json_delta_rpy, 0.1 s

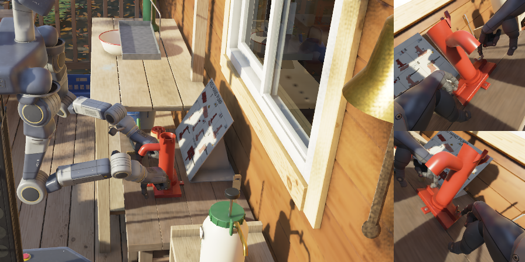R 455 -146 49, 18 19 -96, 89 39 24, 49, tips 15 5 124, 13 96 124, 6 44 74, -10 40 66, -21 40 60. L 453 38 48, 17 -20 -96, -87 43 -25, 49, tips 15 -6 125, 15 -95 124, 7 -43 74, -10 -40 66, -21 -39 59. Base. Camera 243 -1718 1132, 19 86 -47, 98 -18 6

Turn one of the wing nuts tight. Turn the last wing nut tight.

{"right": {"position": {"x": -1.9, "y": 6.9, "z": 0.3}, "grip": 0.47, "index": {"index_x": 1.0, "index_y": -1.2, "index_z": 0.0}}, "left": {"position": {"x": -0.2, "y": 7.8, "z": -0.5}, "grip": 0.47, "index": {"index_x": -0.3, "index_y": 1.5, "index_z": -0.1}}}
